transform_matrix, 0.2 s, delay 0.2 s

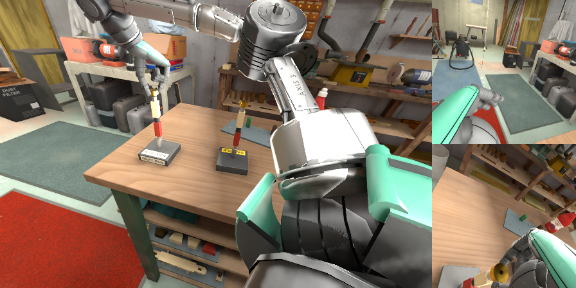R 555 -354 1165, 0 1 -100, 0 -100 -1, 13, tips 14 26 125, 15 65 125, 7 44 67, -10 41 59, -22 41 54. L 448 54 1235, 38 -65 -66, -91 -38 -15, 96, tips 15 12 123, 21 -106 124, 4 -106 125, -13 -107 122, -28 -104 102. Base. Head -52 30. Camera 109 -71 1320, 47 -68 -56, -78 -62 9
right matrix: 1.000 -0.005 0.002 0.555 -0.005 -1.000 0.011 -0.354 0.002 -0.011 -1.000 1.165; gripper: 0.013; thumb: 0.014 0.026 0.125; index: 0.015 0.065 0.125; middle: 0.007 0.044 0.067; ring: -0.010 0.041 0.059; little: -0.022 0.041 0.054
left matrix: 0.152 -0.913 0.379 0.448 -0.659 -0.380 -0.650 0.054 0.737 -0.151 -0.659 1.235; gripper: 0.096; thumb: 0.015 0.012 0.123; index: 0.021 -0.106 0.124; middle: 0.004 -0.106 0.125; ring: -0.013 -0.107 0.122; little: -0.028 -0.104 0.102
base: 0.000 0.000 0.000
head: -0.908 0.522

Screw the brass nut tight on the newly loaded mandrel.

right matrix: 0.904 -0.428 -0.006 0.556 -0.428 -0.904 0.005 -0.352 -0.008 -0.002 -1.000 1.165; gripper: 0.000; thumb: 0.016 0.033 0.123; index: 0.015 0.060 0.124; middle: 0.007 0.044 0.066; little: -0.021 0.041 0.054
left matrix: 0.152 -0.913 0.379 0.448 -0.658 -0.379 -0.650 0.054 0.737 -0.151 -0.658 1.235
head: -0.907 0.522
